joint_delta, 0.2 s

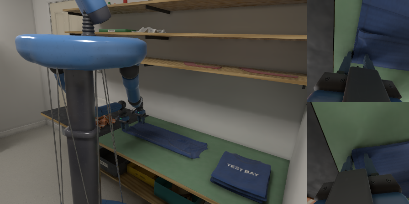R joints -4 39 41 -8 -78 36, 650 -208 16, 5 -13 -99, -52 -85 9, 38. L joints -37 19 73 4 -86 5, 470 -96 16, 5 -13 -99, -52 -85 8, 38. Torso joints 726. Base. Camera -1070 -466 758, 95 8 -30, 10 -99 4

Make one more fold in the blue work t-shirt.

R503497504500500497495 L496501498500502504492 B500500500
